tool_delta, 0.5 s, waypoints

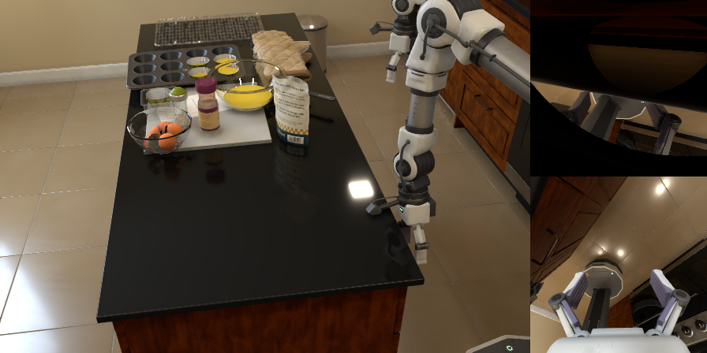R 363 726 1491, 0 100 0, 61 0 79, 96. L 308 908 954, 5 97 -24, -12 24 96, 87. Camera 1725, -2 58 81, 100 3 0

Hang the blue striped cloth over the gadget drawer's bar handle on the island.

R500500500500500500500 L500498490499499500499
